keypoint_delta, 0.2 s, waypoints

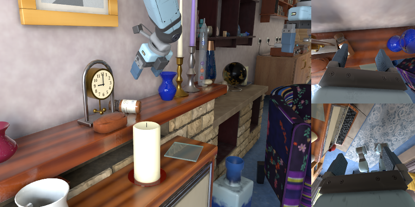R 405 40 708, 0 100 0, 99 0 15, 94. L -33 124 842, -40 77 50, 78 0 63, 74. Camera 401, 0 27 96, 100 0 0

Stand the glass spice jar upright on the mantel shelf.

L500495500479501489502502487
